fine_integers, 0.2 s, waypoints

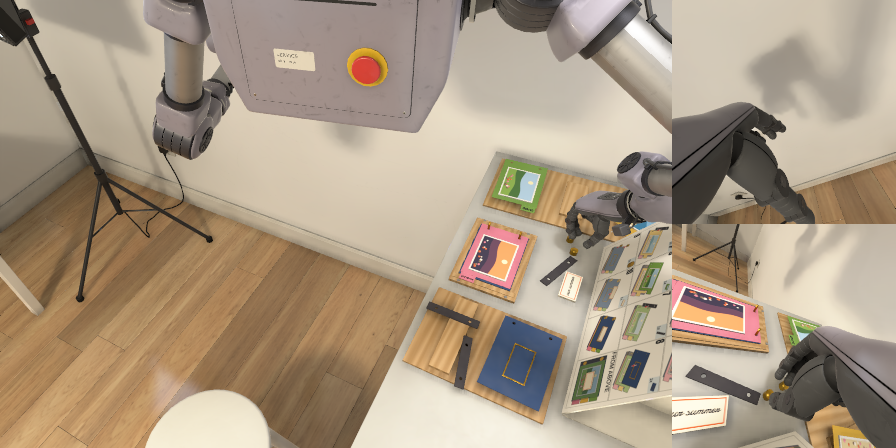R 221 -434 803, 0 -1 -100, 70 71 0, 17, tips 15 30 125, 22 62 126, 5 63 125, -11 40 67, -27 37 60. L 487 386 893, 0 0 -100, -100 0 0, 96, tips 15 12 123, 26 -105 124, 5 -106 125, -16 -106 122, -40 -102 103. Base. Camera -591 -180 1619, 65 23 -73, 28 -96 -5
22060,-43441,80295,11936,28992,-88,1729,1530,3028,12456,2182,6247,12553,500,6266,12527,-1130,4012,6664,-2698,3738,6004,48724,38562,89275,-22213,22205,-34,9600,1503,1196,12310,2592,-10541,12444,500,-10617,12530,-1612,-10634,12168,-3972,-10202,10319,0,0,0

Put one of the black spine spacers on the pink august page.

21450,-43423,80095,10157,29707,35,1720,1539,3037,12456,2193,6265,12558,500,6284,12534,-1132,4020,6664,-2700,3739,6035,48704,38589,89274,-22220,22207,-39,9600,1500,1195,12310,2592,-10540,12445,500,-10616,12531,-1612,-10634,12168,-3972,-10201,10319,-1,15,1
